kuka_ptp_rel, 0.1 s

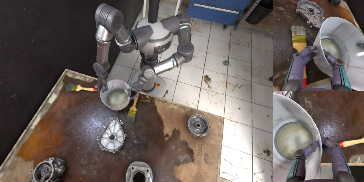R joints 169 13 -59 139 88 -6 -17, 172 -415 87, 26 -30 -92, -63 -77 7, 0, tips 0 -3 94, 8 4 96, -8 3 96. L joints 94 -24 80 75 60 35 -18, 272 -284 85, 26 -76 -60, -79 -52 32, 6, tips 0 9 96, 8 -9 97, -8 -9 97. Torso joints 174. Camera 556 -371 796, -38 17 -91, 44 90 -1

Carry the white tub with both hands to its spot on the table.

L: GRIP(0.2)
L: SET_index({index_x 0.0, index_y 1.3, index_z 0.0})
L: SET_middle({middle_x 0.0, middle_y 1.3, middle_z 0.0})
